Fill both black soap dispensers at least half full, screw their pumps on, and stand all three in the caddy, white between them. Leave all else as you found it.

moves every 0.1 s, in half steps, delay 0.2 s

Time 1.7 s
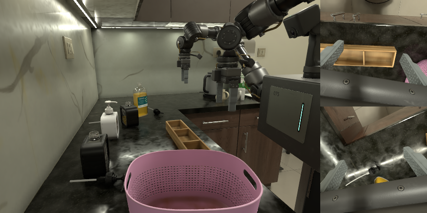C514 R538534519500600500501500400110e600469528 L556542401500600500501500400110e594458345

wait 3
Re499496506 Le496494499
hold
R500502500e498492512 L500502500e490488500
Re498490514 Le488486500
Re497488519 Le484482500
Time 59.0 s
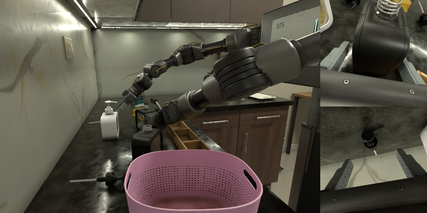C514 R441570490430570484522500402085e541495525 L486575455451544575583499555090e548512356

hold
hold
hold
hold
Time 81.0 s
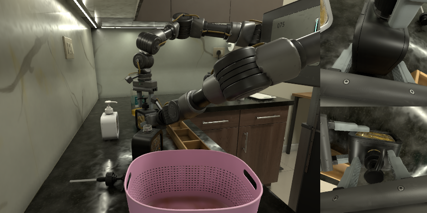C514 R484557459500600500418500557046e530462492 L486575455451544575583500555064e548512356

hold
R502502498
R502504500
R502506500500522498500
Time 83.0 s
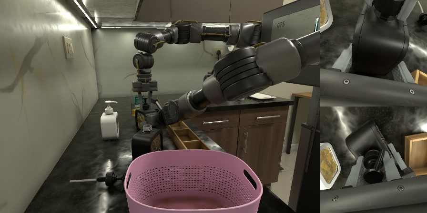C514 R484558459500600500599500515033e529469495 L486575455451544575584500555064e548512356

R502502500500610500500e500498498
R502502500500610500500
R502502500500610500500e500500500
R502502500500600500500
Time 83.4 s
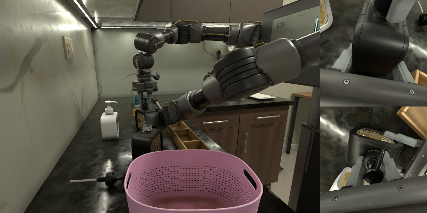C514 R484558459500600500583500444033e529469495 L486575455451544575584500555064e548512356

R502502500500586500500e500502500
R502502500500572500500
R502502500500564500500e500494496
R502502500500558500500
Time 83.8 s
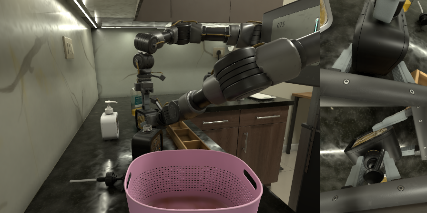C514 R484558459500600500529500404033e529469495 L486575455451544575584500555064e548512356

R502502500500550500500
R502502498500542500500
R500500498500534500500
R500500498500526498500
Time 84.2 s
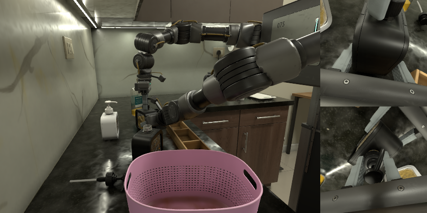C514 R484558460500600500492500400034e529469495 L487575455452544576584500554064e548512356

hold
hold
hold
hold
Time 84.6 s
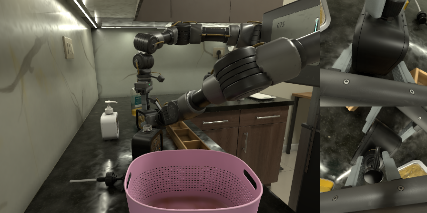C514 R484558460500600500478500403034e529470495 L487575455453544577585500552064e548512356

hold
hold
R502500498500506500540 L496500500500492500526
R502500498500506500540
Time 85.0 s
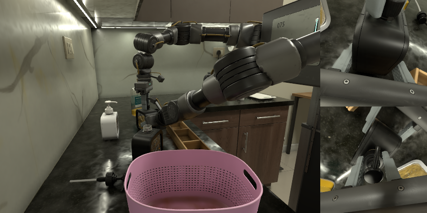C514 R484558460500600500478500403033e529470495 L487575455453544577585500552064e548512356

R500500498500506500540
R500500498498504500540
R500500500500502500540
R500500500500500500528
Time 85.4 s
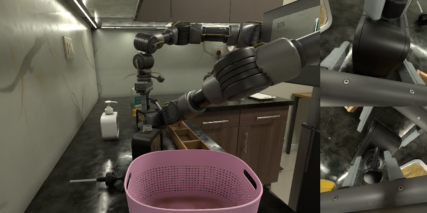C514 R484558459500600500476501403047e529470495 L486575455451543576584500554090e548512356

hold
hold
R500498500 L502498498
R500482500 L511494485
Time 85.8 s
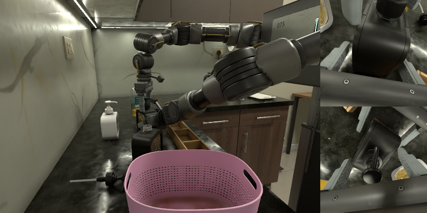C514 R484558459500600500475500403090e529470495 L486575455450544575583500555090e548512356

R502462500500498502500 L521488466498500500500
R510442495499482506500 L528474435496498496500
R517434492495462512500 L528458411495494490500e482436407
R525436490494444521500 L521442396493490485500e485418399
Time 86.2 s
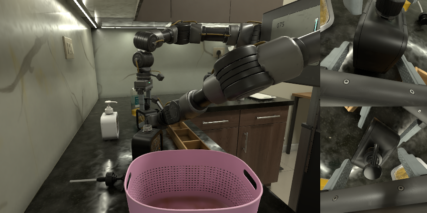C514 R484555459500600500475500403090e530468495 L488574453450544575583500555090e547511352

R531444489492430525500 L513436392488488479500
R537454487491416529500e535466579 L502430391484488475500
R539462485491410531500e539476583 L494426390484486473500
R542466480491406533500e541486583 L486428389484484473500
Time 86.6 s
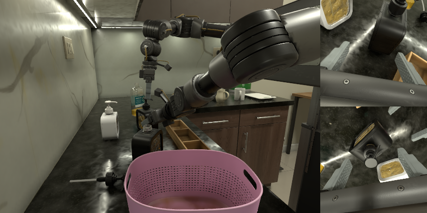C514 R488543457488599495510496401090e534460507 L492565434450552569580495560090e545497333

R542470478491408533500e539498577 L482432389484482473500
R540478476493408535500e536508569 L472444392484478475500
R536490477495408539500e534516561 L458454393484476477500
R530502473498408542500 L438474395484472479500
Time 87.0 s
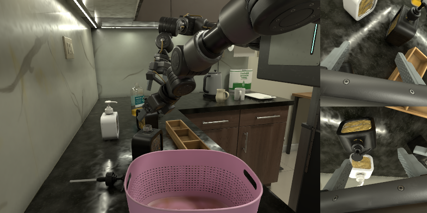C514 R496536454475594477567499426090e541457522 L490551412454567558571489569090e546477320

R526512472500410546500 L425486398486468481500
R521522468502414548500 L413504403487466485500
R519530466502414550500e513544529 L405514404487464489500
R517532466505414552500e510540523 L416524411487464491500
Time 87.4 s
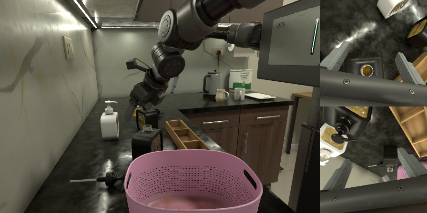C514 R502535449470586458595523479090e547461532 L480544392455578543556488582090e548467317

R519534468505414554500 L432534416487462491500
R521536466505414554500 L461548425487462491500
R521534466503414554500 L488562435489460491500
R517536464505418556500 L521578446489460493500
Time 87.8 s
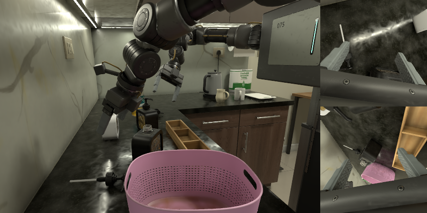C514 R506541442471577443577554533090e549470537 L463549374453584525534491594090e545469324

R513538461507422560500e487530485 L544588458490462495500e498538498
R502542454508428566500e477528472 L551576469490470495500e500528498
R491544449508432572500 L542558480494478497500
R481548443509438578500 L525532490496488498500
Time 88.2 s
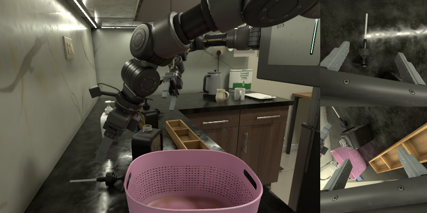C514 R509549435479570431524572565090e548478536 L465563363453588506507497600090e544476326

R472548438507444584500
R468550433506450588500
R466552431506452588500e475562444
R464550431506454588500
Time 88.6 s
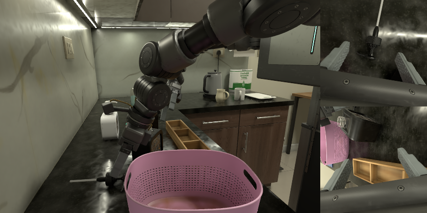C514 R506558424476562426459563566090e542486528 L471570360454589498497500600090e544480326

R466546433506454586500
R473538446504464568500
R483526461502474548500
R490512481500486528500
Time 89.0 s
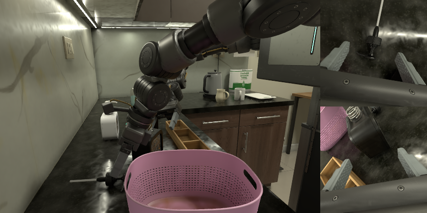C514 R499568410469549419414521546090e538498516 L471570360454589498497500600090e544480326

R497504492
hold
hold
hold
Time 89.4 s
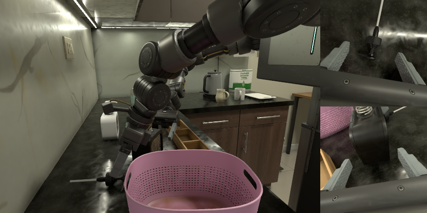C514 R497571405468542415406500535090e537504511 L471570360454589498497500600090e544480326

hold
hold
hold
R500500498 L500500500500500500466
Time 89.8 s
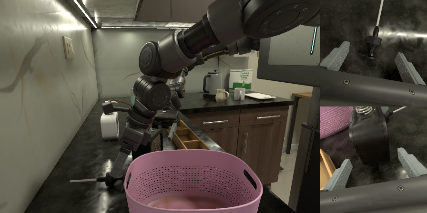C514 R497571405468542415406500535090e537504511 L471570360454589498497500600090e544480326

R497502490 L494510501
R492506481 L488522501
R487510467 L482538500
R484512457 L476546498
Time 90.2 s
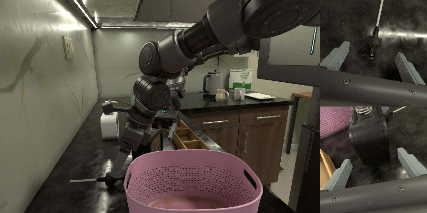C514 R496571405468542415406500535090e537504511 L471571360454589498497500600089e544480326

R484512457 L474550498
R487512463 L476544498
R490508475 L486528499
R495504484 L492516501
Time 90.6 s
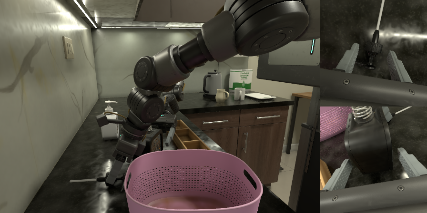C514 R494574397468542415406500535090e535507503 L466579360455589498497500600056e543488332

hold
hold
hold
hold
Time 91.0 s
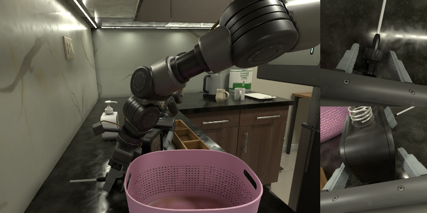C514 R492575394468542415406500535090e534508499 L464584360455589498497500600056e543492335

R500500500
hold
R500500500500500498460 L500500500502500500460
R500500500500500498460 L500500500502500500460
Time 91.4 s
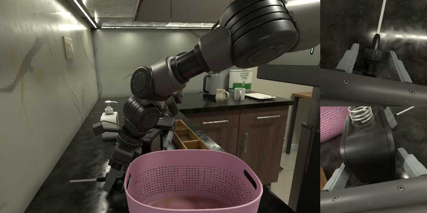C514 R492575394468542415406500535090e534508499 L464584360454589498497500600056e543492335

R500498500500500500460 L502500500500500500460
R500498500500500500460 L502500500500500500460
R500500500500500500490 L500500500500500500461
R500500500500500500490
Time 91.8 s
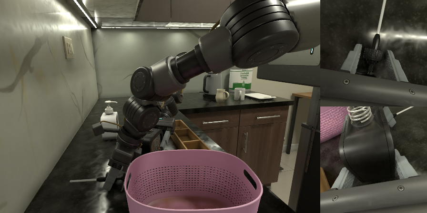C514 R492575394468543415406501535064e534508499 L464584360454589499497500600039e543492335

R502498500500500500490
L500492500
L502480500
L504456504506492501500
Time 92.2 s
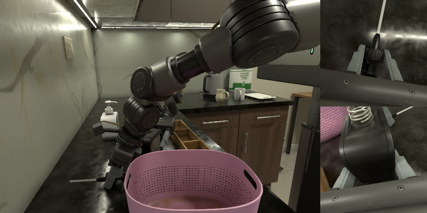C514 R492575394468543415406501535064e534508499 L464584360454589499497500600033e543492335

L509434509514482501500
L513414515526468502500
L520402522538454501500
L527394530550442502500e514452436
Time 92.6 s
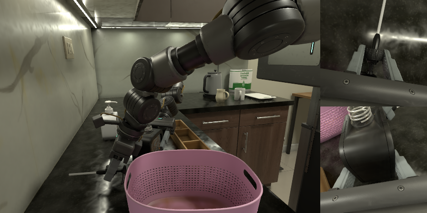C514 R492575394468543415406501535064e534508500 L465576361454589500492496600033e544487331

L529386536558432501500
L532386539562428500500
R500500500 L534388541566426498500
L534394547568426496500
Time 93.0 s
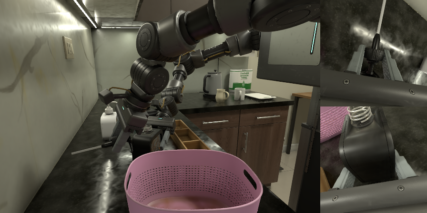C514 R492575394468543415406501535064e534508499 L469556366451586510458466584033e546478319

L537400553570428492500
L537412555569432490500e508494479
L537424557573434489500e508502479
L535438553575434489500
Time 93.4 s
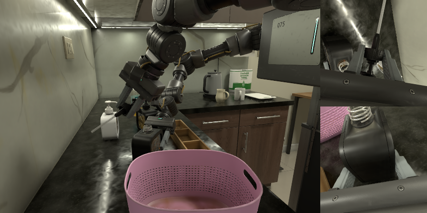C514 R492575394469543415406501535064e534508499 L476535375445580522426440532033e550475310

L532456545575436489500
L527474536577438489500
L522490526578438491500
L520502516578438493500
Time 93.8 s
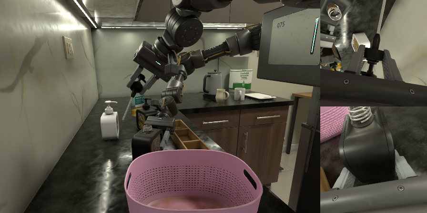C514 R492575394469543415406501535064e534508499 L483522386437570533422446467033e551477306

L517510511574440495500
L512514505562452497500e519570488
L508512503546464498500e514552495
L504506502526480500500e508526497
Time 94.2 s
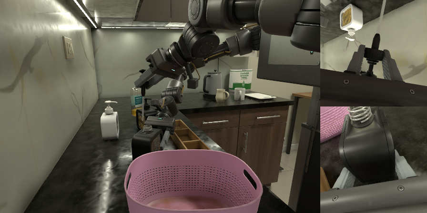C514 R492575394468543415406501535064e534508499 L487521389425555537445481418033e554492303

hold
hold
hold
hold
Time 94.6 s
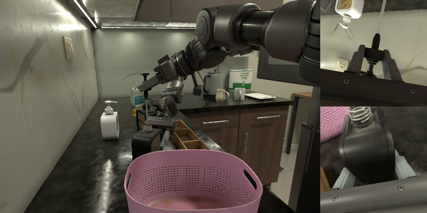C514 R492575394468543415406501535064e534508499 L488523390419548535460501408033e556498302

hold
hold
L502504502
L502512502500498498500
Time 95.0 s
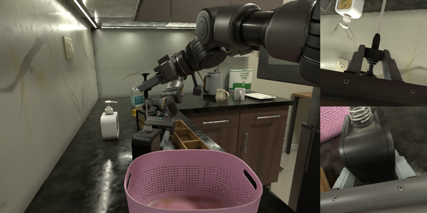C514 R492575394468543415406501535064e534508499 L488523390420548535460500408033e556498302

L502528502
L500542500
L500560500
L500572500498500496500
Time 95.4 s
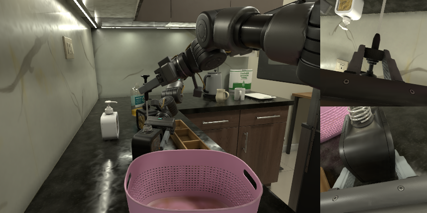C514 R492575394468543415406501535064e534508499 L488526390420549535461501408033e556500302

L498578500497500492500
L498576502495502488500
L496566502493500485500e492506519
L498552502490500481500e482492526
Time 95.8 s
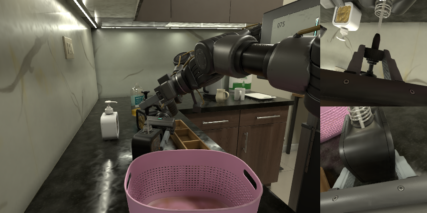C514 R492575394468543415406501535064e534508500 L488539390421551534461501408033e559509302

L498538500492500481500
L500528500495500486500
L500518500497500492500
L500512500
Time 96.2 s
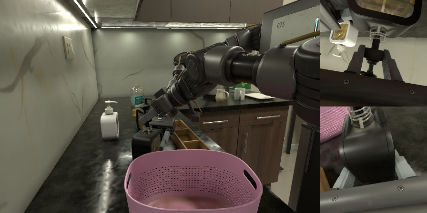C514 R492575394468543415406501535064e534508499 L487550391428561532460500408033e557510306

L502508500
L504504498
L506502497
L508502497
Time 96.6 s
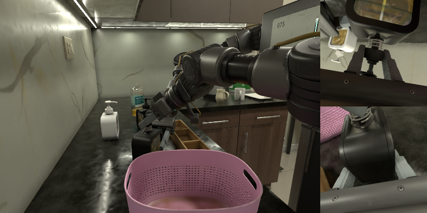C514 R492575394468543415406501535064e534508499 L487553390430564531460501408033e557510307

L508502497500500502500
L508502497502500504500
L506502499505500510500
L506504499505500514500
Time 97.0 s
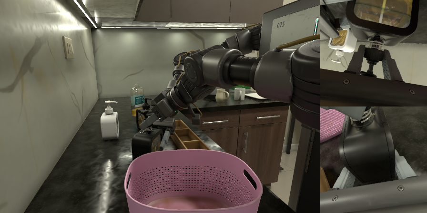C514 R492575394469543415406500535064e534508499 L488553390429564531460501408033e557511306

L504506500508500517500
L502506500508500519500
L500506500507500515500
L498504500505500510500
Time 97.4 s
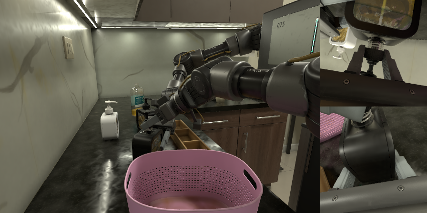C514 R492575394469543415406500535064e534508499 L489554390424556533461500408033e561515303

hold
hold
R500498500498502500500
hold
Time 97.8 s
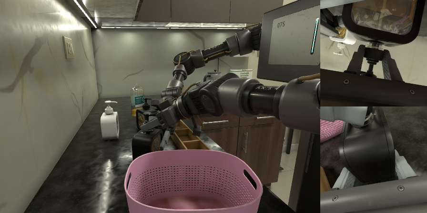C514 R492575394469543415406500535064e534508499 L488555390420549534461500408033e564519301

hold
hold
hold
L500502500500500502540
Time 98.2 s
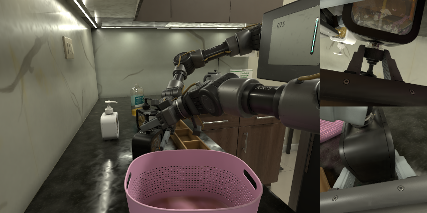C514 R492575394468543415407501536064e534508500 L488555390420549534461500408033e564519301

L500502500500500502540
L500502500500500502540
L500502500500500502540
L500502500500500502540
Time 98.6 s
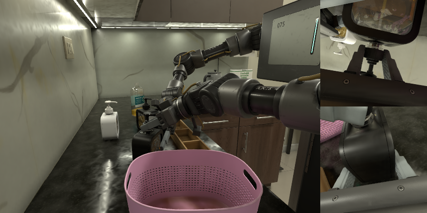C514 R492575394468543415407500536064e534508500 L488555390420549535461500408033e564519301

L500500500502500502540
L500498500502500500540
L500498500500500500537
hold
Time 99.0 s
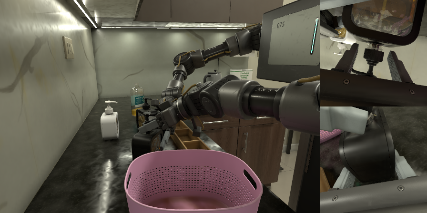C514 R492575394468543415407501536064e534508500 L488555390420549535461500408065e565520301

hold
hold
L502500502493506495500
L502502504487514485500
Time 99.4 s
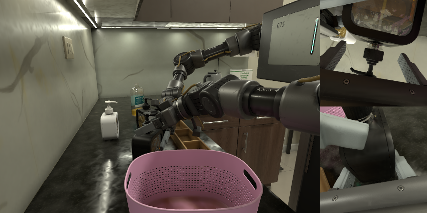C514 R492575394468543415407501536064e534508500 L488555390420549535461500408102e565520301

L500504504473524472500e454434524
L500506504462532461500
L502506500454538454500
L506506497449540450500
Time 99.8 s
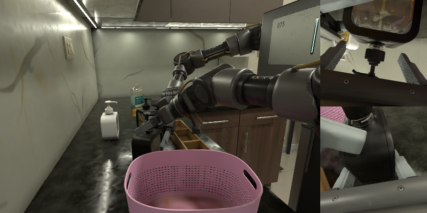C514 R492575394468543415407501536064e534508500 L489556391428558537452497412102e561514303

L508504495449540448500
L510502497449542448500e445392627
L510502495451540450500e453388651
L507498493454538452500e470394677
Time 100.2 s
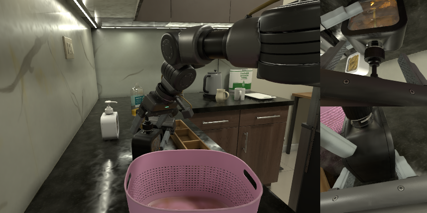C514 R492575393468543415407501536064e534508500 L489557390459587529429490431102e548495318

L505494493462530461500e487424670
L502490496474522474500
L500492496485512487500
L500496498493506495500
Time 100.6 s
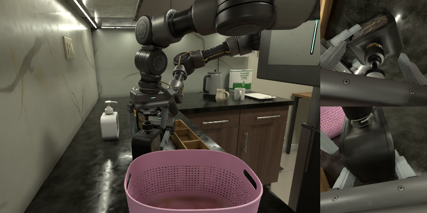C514 R492575394468543415407501536064e534508499 L491557390494600506412498453102e542476349

hold
hold
hold
R500498500
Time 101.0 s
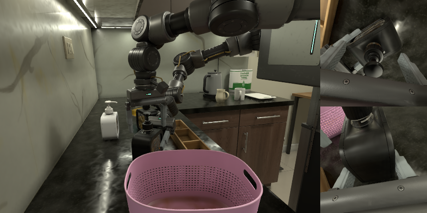C514 R492575394468543415407501536064e534508500 L491556389501600500409501459102e543475361

L500500500500500500460
L500500500500500500460
L500500500500500500460
hold
